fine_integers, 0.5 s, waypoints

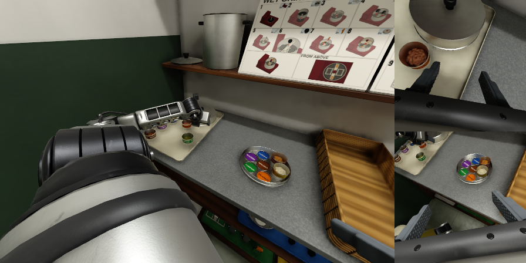R 331 -16 272, 34 68 -65, 89 -45 -1, 110. L 428 548 88, 52 41 -75, 62 -79 0, 72. Base. Camera 88 72 481, 44 66 -62, 83 -55 0
33071,-1563,27247,-21378,-13057,-9852,11000,42826,54757,8760,-25884,-8996,-9861,7161,0,0,0

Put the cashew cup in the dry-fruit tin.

33071,-1562,27240,-21388,-13058,-9853,11000,34205,73523,8119,-23258,-12795,-8898,7161,-1,0,1
